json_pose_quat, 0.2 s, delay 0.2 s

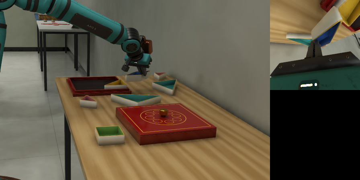R 782 -218 101, 66 11 -75, -18 98 -1, 3. Camera -533 -1137 458, 78 57 -27, 60 -80 4
{"arm": {"position": [0.782, -0.218, 0.101], "rotation": [0.356, -0.086, 0.930, 0.028], "gripper": 0.003}}

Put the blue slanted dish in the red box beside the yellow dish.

{"arm": {"position": [0.804, -0.087, 0.099], "rotation": [0.334, -0.346, 0.867, 0.134], "gripper": 0.000}}
